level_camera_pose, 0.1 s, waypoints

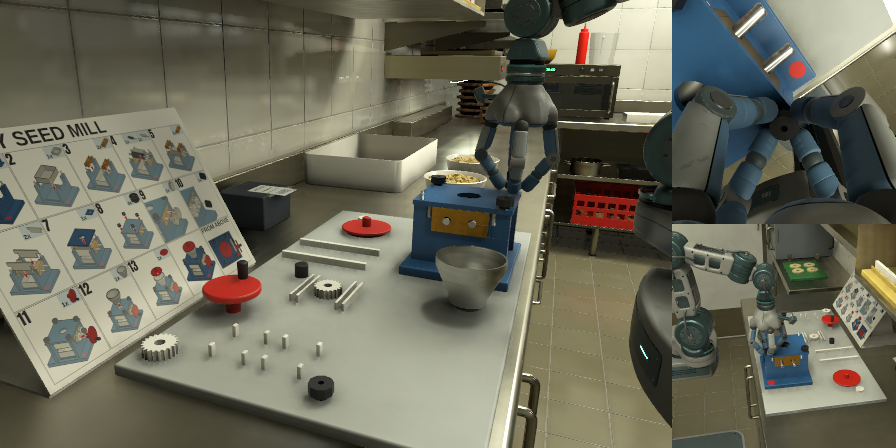R 301 196 877, 0 100 0, 96 0 -27, 24, tips 0 -21 157, 21 0 157, 0 22 157, -22 0 158. Base. Camera 1199, 0 30 95, 100 -1 0
R575549469500600500596500473024t500500500i500500500m500500500r500500500 B500500500

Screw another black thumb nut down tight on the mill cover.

R575549469500600500596500473029t500497500i503500500m500503500r497500500
